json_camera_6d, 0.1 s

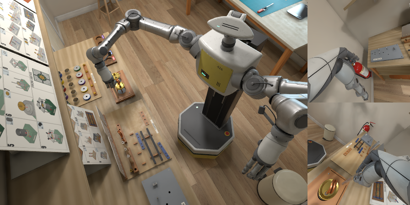R -272 -115 1301, 9 51 86, 48 73 -48, 1, tips 17 38 134, 17 63 135, 7 47 78, -11 44 70. L 377 214 743, 8 51 85, 58 -72 38, 104, tips 9 10 133, 25 -112 135, 6 -113 136, -11 -113 131. Base. Camera 2061, -8 -51 -85
{"right": {"position": [-0.272, -0.115, 1.301], "rotation": [0.871, -0.456, 0.183, 0.484, 0.732, -0.480], "gripper": 0.001, "thumb": [0.017, 0.038, 0.134], "index": [0.017, 0.063, 0.135], "middle": [0.007, 0.047, 0.078], "ring": [-0.011, 0.044, 0.070]}, "left": {"position": [0.377, 0.214, 0.743], "rotation": [-0.812, -0.461, 0.358, 0.577, -0.724, 0.378], "gripper": 0.104, "thumb": [0.009, 0.010, 0.133], "index": [0.025, -0.112, 0.135], "middle": [0.006, -0.113, 0.136], "ring": [-0.011, -0.113, 0.131]}, "base": [0.000, 0.000, 0.000]}

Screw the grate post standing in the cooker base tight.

{"right": {"position": [-0.272, -0.117, 1.302], "rotation": [0.995, -0.088, -0.045, 0.052, 0.854, -0.518], "gripper": 0.000, "thumb": [0.017, 0.049, 0.130], "index": [0.020, 0.048, 0.131], "middle": [0.007, 0.047, 0.076], "ring": [-0.011, 0.044, 0.067]}, "left": {"position": [0.378, 0.213, 0.743], "rotation": [-0.813, -0.461, 0.356, 0.577, -0.724, 0.378], "gripper": 0.104, "thumb": [0.009, 0.010, 0.134], "index": [0.025, -0.112, 0.135], "middle": [0.007, -0.112, 0.135], "ring": [-0.011, -0.113, 0.131]}, "base": [0.000, 0.000, 0.000]}
